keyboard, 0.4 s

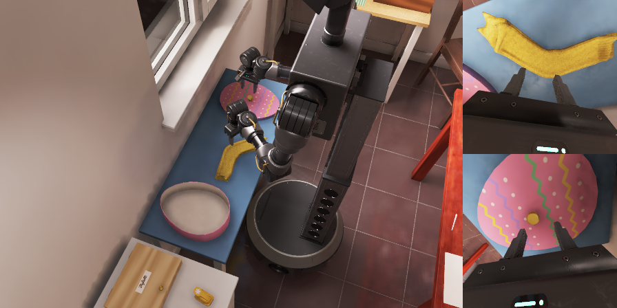R 81 1519 1393, 0 100 0, -88 0 48, 56. L 19 1526 1088, 0 100 0, -76 0 -65, 56. Base. Camera 1610, 0 84 55, 100 0 0

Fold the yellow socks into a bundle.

L> d3 f48 s5 q2
